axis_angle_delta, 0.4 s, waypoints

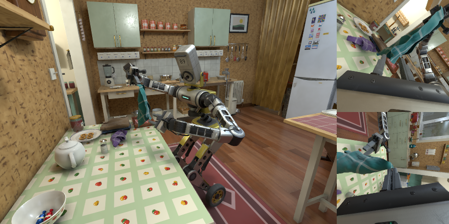R 491 52 1139, 3 92 -40, -13 40 91, 2. L 458 160 943, 29 -96 -2, -73 -24 64, 37. Base. Camera 796 983 1268, -45 -84 -31, -87 48 -4

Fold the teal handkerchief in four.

right rotation: 0.94 0.35 -0.07 0.1; gripper: 0.0
left position: 1.1 -3.1 -0.1; rotation: -0.45 -0.72 -0.53 0.2
base: 0.0 0.0 0.0
